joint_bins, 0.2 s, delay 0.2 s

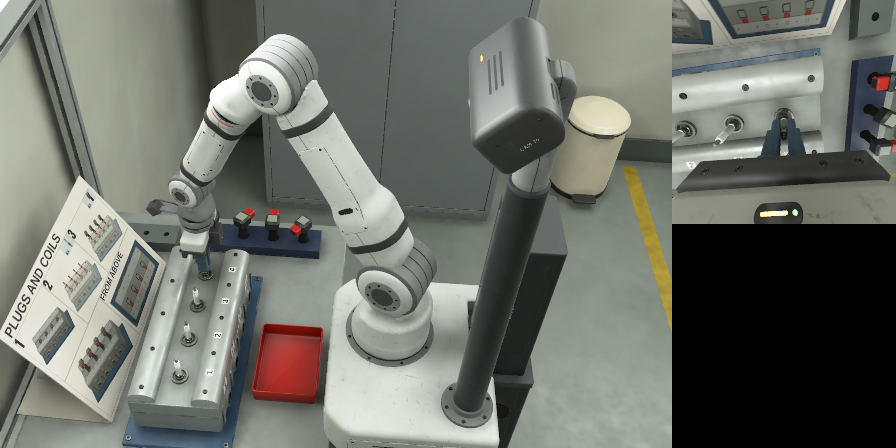R joints 24 29 125 0 27 159, 449 -172 151, 0 0 -100, -5 -100 0, 9. Torso joints 605. Base. Camera 131 856 1341, 3 -70 -71, -100 -7 2

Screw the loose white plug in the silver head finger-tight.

128 127 130 128 125 51 55 128 128 128 128
